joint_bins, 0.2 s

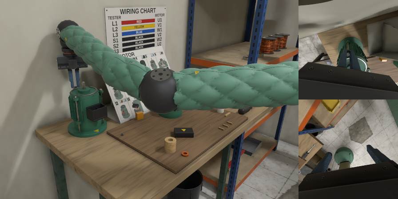R joints 86 53 -61 112 -82 115 -119, 686 -276 1133, 0 0 -100, 0 -100 0, 110. L joints 66 74 -45 56 72 -103 -21, 690 976 973, 0 0 -100, 2 -100 0, 11. Torso joints 582. Base. Camera -301 958 1296, 89 -27 -38, -29 -96 0

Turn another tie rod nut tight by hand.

128 128 128 128 128 128 128 255 125 127 133 127 126 127 210 56 128 128 128 128
